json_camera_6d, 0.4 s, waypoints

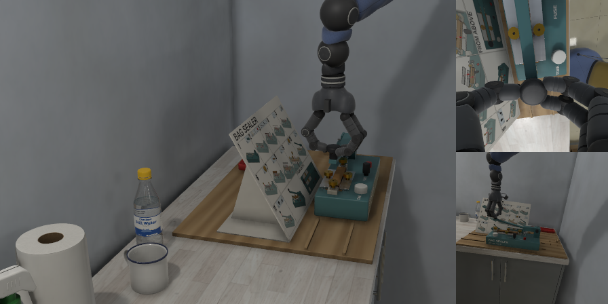R 273 4 1445, 6 95 31, 86 11 -50, 26, tips 0 -26 154, 15 23 156, -15 23 157. Base. Camera 657, -3 -95 -32
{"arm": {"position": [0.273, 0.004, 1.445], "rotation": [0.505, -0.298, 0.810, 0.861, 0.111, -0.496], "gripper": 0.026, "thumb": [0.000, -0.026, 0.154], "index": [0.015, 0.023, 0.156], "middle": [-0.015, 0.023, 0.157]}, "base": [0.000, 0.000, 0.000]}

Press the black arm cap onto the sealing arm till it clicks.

{"arm": {"position": [0.274, 0.003, 1.446], "rotation": [0.506, -0.298, 0.809, 0.860, 0.108, -0.498], "gripper": 0.012, "thumb": [0.000, -0.009, 0.149], "index": [0.015, 0.008, 0.153], "middle": [-0.015, 0.009, 0.154]}, "base": [0.000, 0.000, 0.000]}
